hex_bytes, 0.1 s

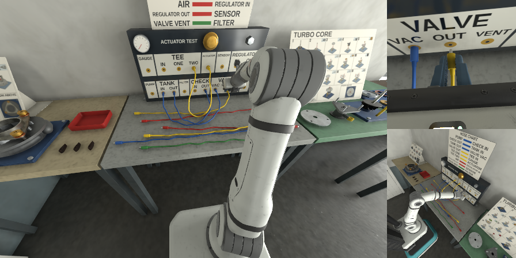R 208 371 738, -10 72 69, 99 0 14, 12. Base. Camera 1278, 0 69 72, 100 0 0

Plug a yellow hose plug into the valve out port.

8217FE826800800800FFF800800800
